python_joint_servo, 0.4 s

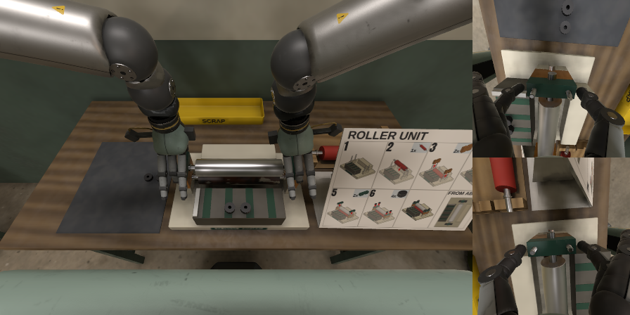R joints 133 16 -128 125 -64 25 6, 418 -160 119, -1 -26 -97, -100 0 1, 86, tips 0 -52 145, 23 103 129, 0 51 147, -23 100 131. L joints 126 33 -119 128 -66 19 1, 417 147 119, 0 1 -100, 100 0 0, 87, tips 0 52 145, 23 -103 129, 0 -53 147, -23 -102 129. Torso joints 712. Base. Head 0 55. Camera 128 0 557, 57 0 -82, 0 -100 0
right.servo_j([2.329, 0.288, -2.235, 2.176, -1.123, 0.431, 0.106])
right.gripper.move(0.086)
right.move_thumb(0.000, -0.052, 0.145)
right.move_index(0.023, 0.103, 0.129)
right.move_middle(0.000, 0.051, 0.147)
right.move_ring(-0.023, 0.100, 0.131)
left.servo_j([2.200, 0.578, -2.069, 2.233, -1.160, 0.329, 0.016])
left.gripper.move(0.087)
left.move_thumb(0.000, 0.052, 0.145)
left.move_index(0.023, -0.103, 0.129)
left.move_middle(0.000, -0.053, 0.147)
left.move_ring(-0.023, -0.102, 0.129)
torso.move(0.712)
base.move(0.000, 0.000, 0.000)
head.move(0.000, 0.959)

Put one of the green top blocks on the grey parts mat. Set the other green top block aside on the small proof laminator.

right.servo_j([2.309, 0.286, -2.243, 2.178, -1.117, 0.406, 0.112])
right.gripper.move(0.061)
right.move_thumb(0.000, -0.033, 0.144)
right.move_index(0.023, 0.098, 0.133)
right.move_middle(0.000, 0.021, 0.144)
left.servo_j([2.181, 0.577, -2.077, 2.235, -1.152, 0.303, 0.018])
left.gripper.move(0.061)
left.move_thumb(0.000, 0.036, 0.145)
left.move_index(0.023, -0.100, 0.131)
left.move_middle(0.000, -0.025, 0.145)
left.move_ring(-0.023, -0.099, 0.132)
